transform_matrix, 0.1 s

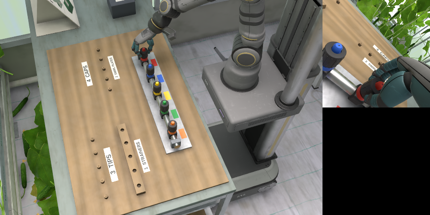R 393 -186 91, 0 1 -100, 100 -8 0, 21, tips 10 21 104, 21 55 105, 5 56 105. Base. Camera 626 767 1135, -17 -54 -82, -95 30 0
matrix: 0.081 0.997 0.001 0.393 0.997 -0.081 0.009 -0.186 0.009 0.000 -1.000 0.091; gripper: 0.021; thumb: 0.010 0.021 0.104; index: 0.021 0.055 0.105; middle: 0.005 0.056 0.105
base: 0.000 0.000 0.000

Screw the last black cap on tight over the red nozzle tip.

matrix: 0.404 0.915 0.001 0.393 0.915 -0.404 0.000 -0.186 0.001 0.001 -1.000 0.092; gripper: 0.007; thumb: 0.015 0.047 0.095; index: 0.018 0.042 0.101; middle: 0.005 0.044 0.100
